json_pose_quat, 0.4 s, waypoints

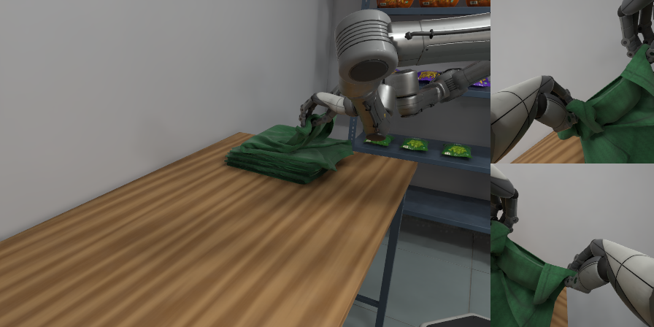R 652 -121 191, 60 0 -80, 80 0 60, 0, tips 17 43 135, 25 60 136, 7 58 137, -11 52 131. L 668 63 176, 60 -8 -80, -79 11 -60, 1, tips 18 -46 132, 25 -63 135, 7 -63 136, -11 -56 132. Base. Camera 258 1124 475, 48 -80 -36, -86 -52 0
{"right": {"position": [0.652, -0.121, 0.191], "rotation": [0.224, 0.670, 0.671, 0.226], "gripper": 0.000, "thumb": [0.017, 0.043, 0.135], "index": [0.025, 0.060, 0.136], "middle": [0.007, 0.058, 0.137], "ring": [-0.011, 0.052, 0.131]}, "left": {"position": [0.668, 0.063, 0.176], "rotation": [0.209, -0.622, 0.716, -0.238], "gripper": 0.001, "thumb": [0.018, -0.046, 0.132], "index": [0.025, -0.063, 0.135], "middle": [0.007, -0.063, 0.136], "ring": [-0.011, -0.056, 0.132]}, "base": [0.000, 0.000, 0.000]}

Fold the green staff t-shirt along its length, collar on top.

{"right": {"position": [0.640, -0.125, 0.165], "rotation": [0.244, 0.662, 0.663, 0.248], "thumb": [0.018, 0.055, 0.131], "index": [0.024, 0.052, 0.133], "middle": [0.006, 0.052, 0.134]}, "left": {"position": [0.655, 0.060, 0.154], "rotation": [0.226, -0.610, 0.713, -0.262], "gripper": 0.000, "thumb": [0.019, -0.061, 0.126], "index": [0.023, -0.051, 0.131], "middle": [0.006, -0.055, 0.132]}}
